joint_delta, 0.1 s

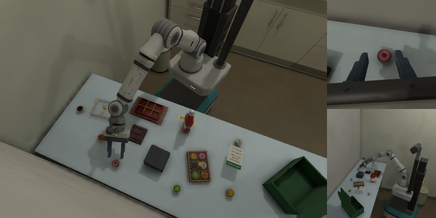R joints -1 41 86 -103 -26 -99, 813 109 769, 65 44 -62, 57 -82 1, 47. Torso joints 256. Base. Camera 841 390 1618, -37 -28 -88, -65 76 3

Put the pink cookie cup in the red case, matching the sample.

R497517466475499532500 B500500500
